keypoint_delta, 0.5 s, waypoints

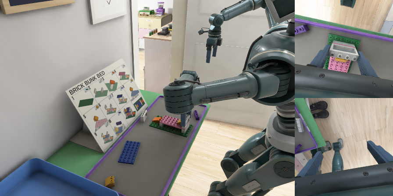R 363 446 1265, 0 100 0, 50 0 86, 110. L 172 606 874, 1 100 -2, -46 -1 -89, 66. Base. Camera 675, 0 49 87, 100 1 0

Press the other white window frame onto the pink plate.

R500499500 L501499500497501495502501504 B500500500
